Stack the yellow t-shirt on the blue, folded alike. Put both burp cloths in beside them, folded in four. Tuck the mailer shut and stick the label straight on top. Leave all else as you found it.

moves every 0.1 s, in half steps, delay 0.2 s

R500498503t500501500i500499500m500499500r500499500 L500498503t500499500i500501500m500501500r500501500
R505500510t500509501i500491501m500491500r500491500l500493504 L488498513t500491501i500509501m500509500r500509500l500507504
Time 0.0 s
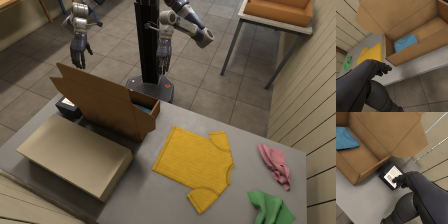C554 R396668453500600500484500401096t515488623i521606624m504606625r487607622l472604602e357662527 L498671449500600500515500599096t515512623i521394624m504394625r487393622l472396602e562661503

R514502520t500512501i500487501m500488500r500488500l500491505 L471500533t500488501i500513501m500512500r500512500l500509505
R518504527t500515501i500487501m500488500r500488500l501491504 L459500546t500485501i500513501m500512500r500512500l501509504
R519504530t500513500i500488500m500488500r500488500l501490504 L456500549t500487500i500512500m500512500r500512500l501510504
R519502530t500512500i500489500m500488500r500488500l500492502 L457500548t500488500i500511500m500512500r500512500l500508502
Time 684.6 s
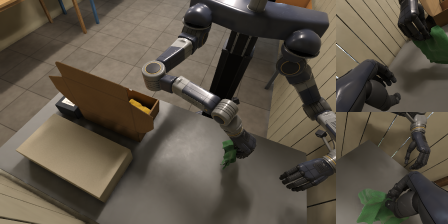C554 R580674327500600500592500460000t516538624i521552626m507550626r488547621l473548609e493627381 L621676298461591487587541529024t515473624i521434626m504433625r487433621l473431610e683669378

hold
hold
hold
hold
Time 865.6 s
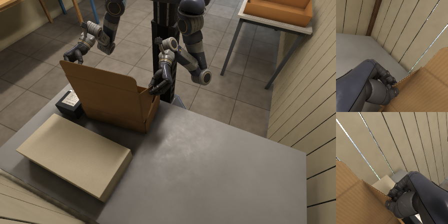C554 R400650409525546415405498470000t516538624i519552625m504550625r488547621l472549610e407686512 L488650382432546442436501576000t516461624i521447626m504449625r488452620l472451609e556686445

hold
R510504498503504500500t501519493i501489496m500495497r500501500 L489502506501498499500t500482493i499513495m500503499r499499500
R515504498503510500500t500517494i501490496 L485502508501492499500t500484494i499512495m500502499
R518504498501512499500t500515495i500491497m500496498 L482504508501490499500t500485495i500511496
R520504496501510499500t499514495i499492497m501497499 L482504508501490499500t499486495i500511496
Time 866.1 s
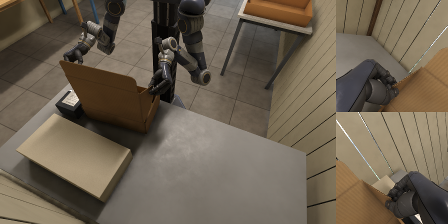C554 R401650408522547414403498475000t516538624i522552626m503550625r488548621l472549610e407687510 L487650383435546440433501574000t516461624i520446626m504448625r488451620l472451609e553686442

R520504496503510500500 L484504509503490497500t499487495m500502499
R520504496503510500500t499513495 L481502510504490498500i499511496
R518504495503510500500t498513495i499492497 L482502508503490500500t498488496
R518504495503512500500t498512495 L482502508501490499500m500501499e464498481
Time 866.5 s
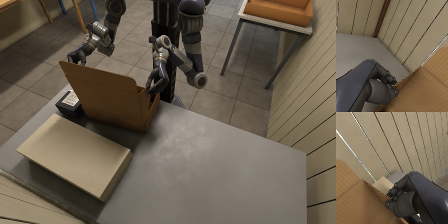C554 R403650408514547413402498483000t516538624i522553626m504550625r488548621l472549610e407687506 L485650384440547435427501568000t516461624i522446627m504448625r488451620l472451609e546685435

R518504498503512500500 L482502508501490499500t498488496i498511496e460498485
R520504496503510500500 L481502510501490499500e460496485
R519504493503508500500t498513496 L478502507501492499500e460498491
R522502490503508500500 L476502506503494497500e456502501
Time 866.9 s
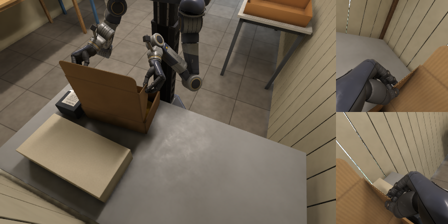C554 R406650408505548412400499494000t516537624i521553626m504550625r488548621l472549610e405685499 L482650385448547429419501559000t516462624i521445627m504448625r488451620l472451609e538684431

R523502489504506498500 L476500506504494498500e451506513
R522502490504506498500 L476502506504494498500e453510522
R517504493 L482504505e473508518
hold
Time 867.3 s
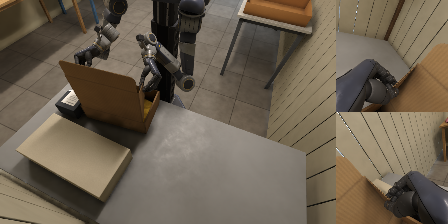C554 R409650406499549413400499501001t516536625i521554626m504551626r488548621l472549610e403683490 L479650385453548426416500554002t516462625i521444627m504447625r488451620l472451609e528685433

hold
Lt498489496r500499501
hold
hold
Rt498507498i500496499m500498499 Lt499494498i500507498m500501500
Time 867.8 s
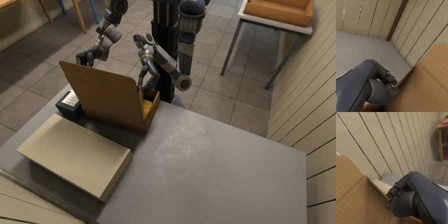C554 R410650406497549413400499503002t516536625i521554626m504551626r488548621l472549610e403682489 L478650385455549425415501552002t516462625i521443627m504447625r487450621l472451609e527685434

Rt500501500i500499500m500499500 Lt500499500i500500501m500499500r500501499
Rt500498500i500501500m500502500r500502500l500502500 Lt500501500i500499500m500498500r500499499l500498500
Rt500497500i500503500m500503500r500503500l500503500 Lt500503500i499499500m500497500r500497500l500497500
Rt500497500i500505500m500504500r500505500l499504500 Lt500504500i500495500m500496500r500495500l500496500
Rt499493500i500509499m500510500r500508500l499512501 Lt499507500i500491499m500492500r500489501l500488500
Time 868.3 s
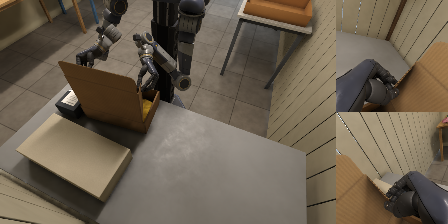C554 R411650405499549413400499501008t516533625i522558627m504554626r488550621l472551610e403682489 L478650385454549426415501553008t517466625i521441628m504444626r487448621l472449609e527685434

Rt499486500i500515498m500515500r500518501l500521500 Lt499515499i500482497m500485500r500486500l500483500
Rt499489499i499517497m500514499r500515501l500516500 L500500503t499511500i499487494m500487500l500484500
Rt499495499i499512497m500513498r500510500l501508499 Li499487495r500489500
Ri499502500m500509499r499507500l501506499 Li500494498m500497500r500492501l500492500
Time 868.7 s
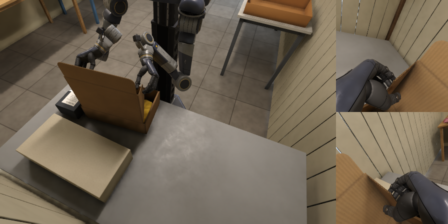C554 R411651405499550413400499501037t515521625i521576625m504570625r488567622l471570610e403683489 L477651386453549427416501554036t516478625i521425624m504429626r487434621l472431609e527685434

Ri500496501m500506499 Li500502502
Ri500495501m500499500r499503500 Li501507503
Ri500495501m500496501r500501500
Ri500495500 Lm501501499
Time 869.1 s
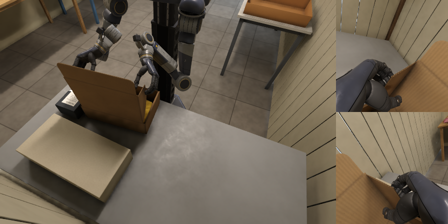C554 R411651405499550413400499501039t515521624i521576625m504576624r487573622l472575609e403683489 L477651386453549427416501554038t515479625i521425625m504427626r487427622l472425609e527685434

Ri500495500 Li500504500m500501500
Ri500495500m500499500
Rm500499500
Li500503500
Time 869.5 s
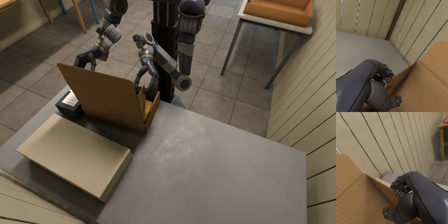C554 R411651405499550413400499501036t515521624i521572626m504573625r487573622l472575609e403683489 L477651386453549427416501554037t515479625i521427626m504428626r487427622l472425609e527685434

Ri500497499
Li499503499
Ri500498499
hold
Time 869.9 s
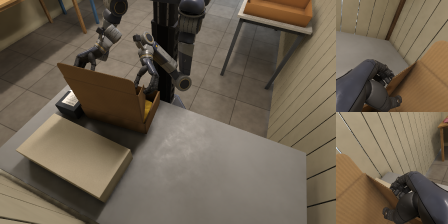C554 R411651405499550413400499501035t515521624i521571625m504572625r487573622l472575609e403683489 L477651386453549427416501554036t515479625i521428626m504428626r487427622l472425609e527685434

hold
R501498501
Ri500499500
Li501502500
hold
Rt500491500i500509500m500509500r500508500l501506500 Lt500507500i501493500m500492500r500492500l500492500
Rt500483500i500520499m500517500r500515500l501514500 Lt500516500i500483500m500484500r500486500l500484499
Rt500484500i500522499m500516500r500515500l501514500 Lt500516499i500479499m500484499r500486500l500485498
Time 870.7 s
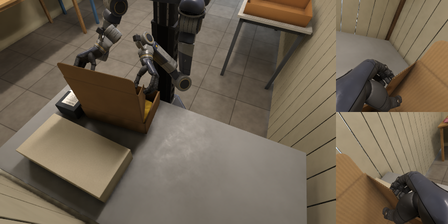C554 R411651405499550413400499501040t515520624i521574625m504575625r487575622l472577609e403682489 L477651386453549427416501554039t515480625i521426625m504426626r487425622l472423610e527685434

Ri500516499r500510500 Li500484498r500490500
Ri500504500m500503500r500504500l500503499 Li500492499m500496500
Ri500496501l499502499 Li500501500
Ri500494501 Li500505501
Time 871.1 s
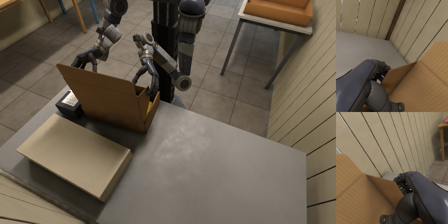C554 R411651405499550413400499501075t515504624i521597625m504591625r487591622l473589609e403682489 L477651386453549427416501554074t515496624i521404624m504409625r487410622l472408608e527685434

Li500505501m501501500
hold
Ri500498500 Li500503501
Ri500497500m500499499 Lm500501500
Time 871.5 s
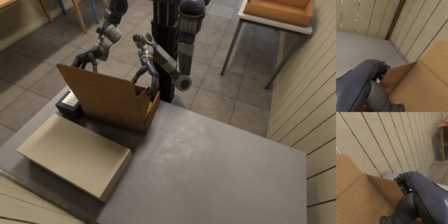C554 R411651405499550413400499501073t515503624i521592625m504591625r487591622l473589609e403682489 L477651386453549427416501554073t515496624i521408625m504409625r487410622l472408608e527685434

Rm500499500 Li499503500
Li499503500
hold
Ri500498500 Li500503500
hold
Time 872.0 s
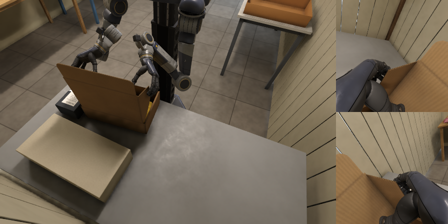C554 R411651405499550413400499501072t515503624i521591625m504591625r487591622l473589609e403682489 L477651386453549427416501554072t515496624i521409625m504409625r487410622l472408608e527685434

Ri500498500
Ri500498500
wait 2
L500498500
R500498497 L500498497 B498500500
R498498493 L497500495i501501501 B496500500
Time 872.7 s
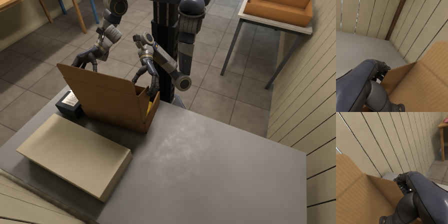C554 R411651405499550413400499501072t515503624i521590625m504591625r487591622l473589609e403682489 L477650385453549427416501554071t515496624i521410625m504409625r487410622l472408608e527685434

R498498493 L497498492 B494500500
R497498489i500498501 L497498489 B493500500
R495500485 L495500485 B491500500
R493500481 L492500482 B489500500
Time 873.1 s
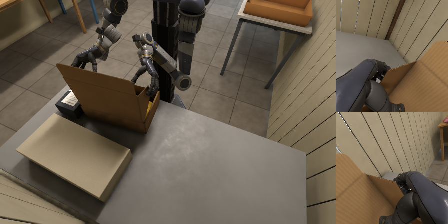C554 R411651405499550413400499501072t515503624i521590625m504591625r487591622l473589609e404682490 L477650385453549427416501554072t515496624i521410626m504409625r487410622l472408608e528685435

R492498479 L492498479 B488500499
R492498479e487488488 L492498479 B487500499
R492500476 L492498476i499502500 B486500500
R491498474i500499500 L490498475i499502499 B485500500
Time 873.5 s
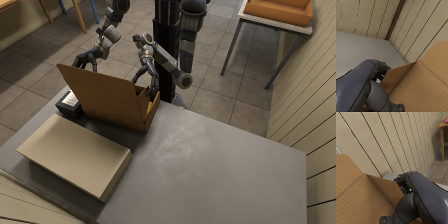C554 R410651405499550413400499501072t515503624i521590626m504591625r487591622l473589609e404680493 L477651385453549427416501554072t515496624i522410626m504409625r487410622l472408608e529684438

R490498472 L490498475 B484500499
R490498472 L489500474 B484500499
R489498474i501499499 L489498474i500501500 B484500500
R489498474 L489498474 B485500500
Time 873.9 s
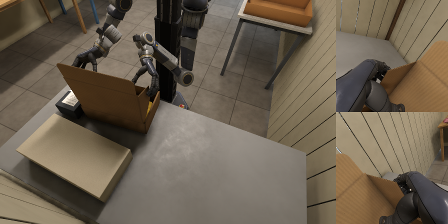C554 R411651405499550413400499501072t515503624i521590626m504591625r487591622l473589609e405678496 L477651385453549427416501554072t515496624i521410625m504409625r487410622l472408608e531682442

R490498475 L490500475 B485500500
R492498476i500499500e489488488 L492498476i501501500 B486500500
R493498478e488488489 L492498479 B487500500
R492498479 L492498479i501501501 B488500499
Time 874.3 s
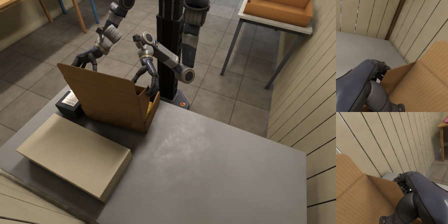C554 R411651405499550413400499501072t515503624i522590625m504591625r487591622l473589609e406676499 L477651385453549427416501554072t515496624i521410625m504409625r487410622l472408608e533681446

R493500481 L492498482e498490485 B489500499
R495498485i500499501 L494500486 B490500500
R497498489 L497500489 B492500500
R497500492 L498498490500498500500 B494500500
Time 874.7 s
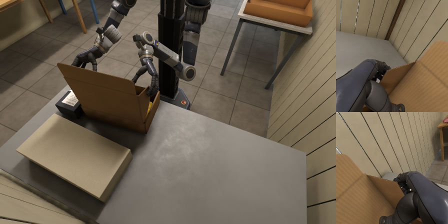C554 R411651405499550413400499501072t515503624i521591625m504591625r487591622l473589609e407674502 L477651386453549427416501554072t515496624i522409626m504409625r487410622l472408608e534679447

R498500493i499498500 L498498493i499502500 B496500500
hold
Ri500498500
Ri500498500 Li500502500
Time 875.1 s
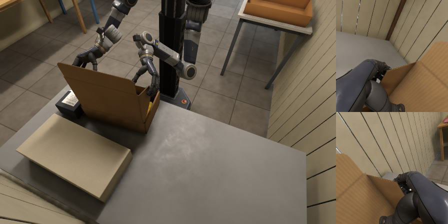C554 R411651405499550413400499501072t515503624i521591625m504591625r487591622l473589609e408673503 L478650386454549426415501553072t515496624i521410626m504409625r487410622l472408608e534678448

hold
Ri500498500 L500500503
hold
hold
R500498503t500505500m500496500r500496500l500498500 L503498500t500494501i500501500m500504500r500503500l501509502
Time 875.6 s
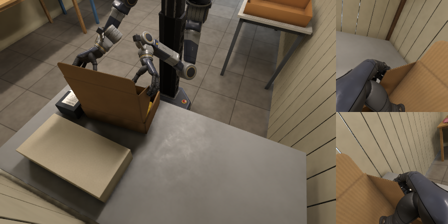C554 R411651405499550413400499501072t515503624i521590625m504591625r487591622l473589609e408673503 L477651385454549426415501553072t515496624i521410626m504409625r487410622l472408608e534678448

R499498501500498500500t500506500i500499500m500495500r500495500l500497500 L503498500500502500500t500493501i500499500m500505500r500504500l501510502
Rt500506500m500495500r500495500l499498500 L503498500m500505500r500504500
R499498501t500505500m500501500r500495500l499501499 L504498501500502500500t500497500m500499500r500505500l500504500
R499498501500498500500t500505500r500495500l499503498 L506498500t500498500m500499500r500505500l500503500
R499498501t500504500r500500499l499504498 L504498498500502500500t500497500r500505500l500503500
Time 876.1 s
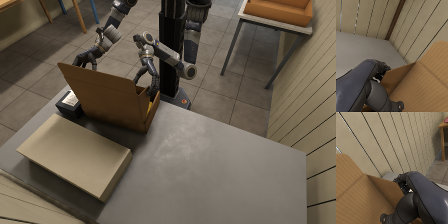C554 R410651405499550413400499500063t515510624i521589625m504587626r487585622l473582611e408673503 L478650385453550427416501555064t515490625i521409626m504413625r487415622l473418610e535679449

R499498501500498500500t500504500r500501500l499508498 L503498500r500499500l500504500
R499498501t500504500l499508498 L504498501500502500500t499497500
R499498501500498500500t500504500 L503498500t499497500l500503500
R499498501t500503500 L503498500t500497500l500504500
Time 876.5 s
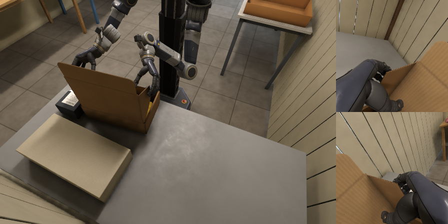C554 R410651405501550413400499499060t515515624i521589625m504589626r487586621l473586610e407674504 L478650385452550428417501555062t515487625i521409626m504412625r487416622l473422610e535679449

R499498501500498500500t500503500 L503498500500502500500t500497500
R499498501 L504498498t500496500l500504500
R499498501500498500500t500502500 L504498498500502500500l500499500
R499498501t500502500 Lt500496500
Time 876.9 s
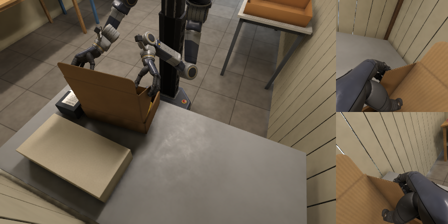C554 R409650405502550413400500498056t515518624i521589625m504589626r487586622l472590609e407674504 L479650384451550428418501557058t515484625i521409626m504412625r487414622l472426610e536679449

R499498501 L503498500500502500500t500497500
R499498501500498500500t500502500 L504498498t500496500
R499498501t500499500i500498500m500499500 L506498500501502501500t500496500
R499498501500498500500t500505499i500495500m500497499 Lt500496500
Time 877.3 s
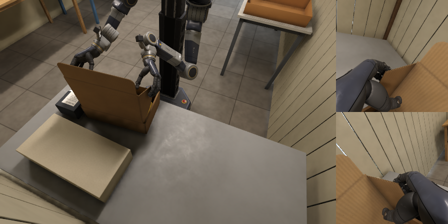C554 R409650405503550413400500497054t515520624i521589625m504589626r487586622l472590609e406674505 L479650384450550429418501558054t515479625i521409626m504412625r487414622l472425610e537679449

R499496501t501512497i500491500m500495499r500498500 L503498500499502501500t500496500l500499500
R499496501499498499500t501516496i500490500m500495499r500498500 L503498500t500496500
R499498501m500497500r500498500 L503498500500502500500t500496500
R499498501500498500500t500509498i500491499m500494500r500497500 L503498500t500496500l500499500
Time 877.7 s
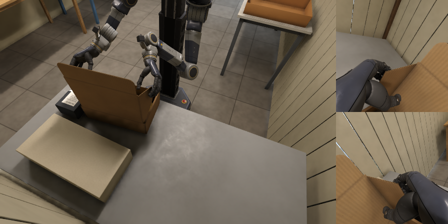C554 R408650405504550414400500495041t516529622i521584625m504585625r487585622l472590609e406674505 L480650383449550430419500559049t515474625i521409626m504412625r487414622l472424610e537680450

Rt500506499i500492499m500494500 L503498500t500496500
Rt500505500i500492500m500494500r500497500 Lt500496500
Rt500504500i500493500m500496500r500497500 Lr500500499
Rt500504499i500494499m500496499 Lt500496500
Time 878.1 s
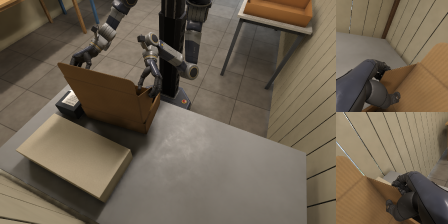C554 R407650405505550414400500494022t516540620i520576625m504578625r487582622l472590609e406674506 L480650383449550430419500559044t515469625i521409626m504412625r487414622l472423610e538680449

Rt500505499i500494499m500496500r500497500
Ri500495499m500496500 Lt499496500r500501500l500499500
Ri500495499r500497500 Lt499496500
Rt500503500i500495499m500497500r500497499 Lt500496500
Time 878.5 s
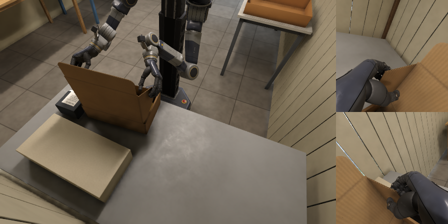C554 R407650405505550414400500494011t516545619i520570625m504573624r487578622l472590609e406674506 L480650383449550430419500559040t516465625i521409626m504411625r487413621l472423610e538680449

Ri500495499 Lt500496500
Rt500503500m500498500r500498500 Lt500495500
Rt500502499i500495499m500498499 Lt500497499l501492500
Rt500500501i500496500m500498500 Lt501493497i500503500m500502500l501491500
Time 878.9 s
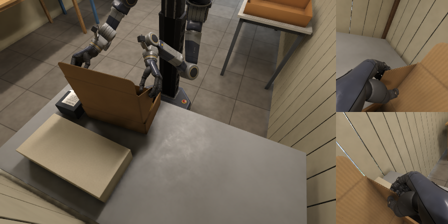C554 R407650405505550414400500494005t516549619i520568624m504570624r487575621l472590609e406674506 L480650383449550430419500559035t515460625i521409626m504411625r487413621l472423610e538680449

Rt500501500r500498500 Lt501489495i500506500m500504499r500502500
Ri500496499m500499500 Lt502484493i500510500m500506499r500503500l500499500
Rt500503499i500495499m500498500r500498500 Lt501488495l500499500
Rt500504499r500498500 Lm500503500r500503500
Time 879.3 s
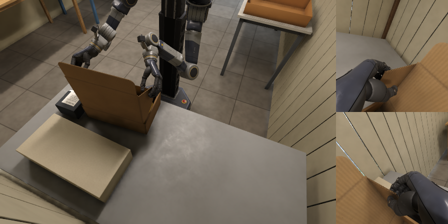C554 R408650405505550414400500494004t516549620i520567625m504568624r487573621l472590609e406674506 L480650383449550430419500559018t516448620i521414626m504415625r487415621l473414610e538680449

Ri500495499 Lt500496500i500506500m500503500
Rt500504498i500494498m500499499r500498500 Lt500497500m500503500r500503500
Ri500493499m500499500r500498500 Lt500497500i500505500m500503500
Rm500499500 Lt500497500i500504500m500502500r500502500
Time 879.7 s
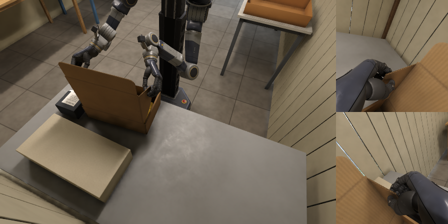C554 R408650405505550414400500494002t516550620i520567625m504566624r487571621l472590609e406674506 L480650383449550430419500559007t517440618i521419626m504419625r487418621l473413610e538680449

Rr500498500 Li500504499m500502500r500502500
Rt501507497i500492498m500498500r500498500 Lt500497499i500505499r500502500
R504498501t501510495i500490497m500498499r500497499l500499500 L500498503t500494497i500506499m500502499r500503500
R506498500m500498499 L496498504i500507500m500502500
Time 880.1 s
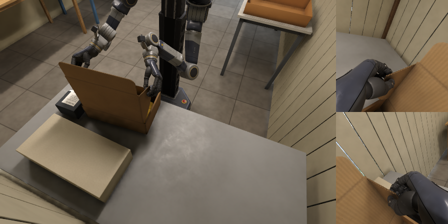C554 R407650405505550414400500494001t516549620i520566625m504565624r487568621l472590609e406674506 L480650383449550430419500559002t517438618i521420625m504421625r487420621l473413610e538680449

R508498500t502511495i500489497m500497499r500498500l500499500 L493498505t501493497i500510499m500505500r500503500
Rl500498500 L493498505t501491496i500512499m500506500r500503500
R508498500r500499500 L493500505t501491495r500503500
R508498500t501512494r500498500 L493500505500502500500t501490494r500503500
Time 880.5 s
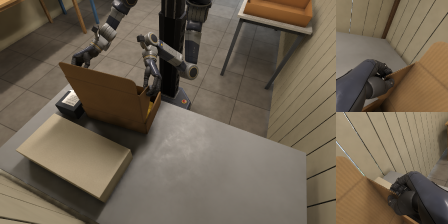C554 R408650404505550414400500494000t517550620i520566625m504564624r487566621l472588609e406674505 L479650383449550430419500559001t517437619i521421625m504423625r487424621l473413610e537679449

R508498500i500488496l500499500 L493500505r500503500
R508498500 L490500505i500512498r500501500
R508498500r500498500l500499500 L490500505r500498500
R507498501l500499500 L493500505
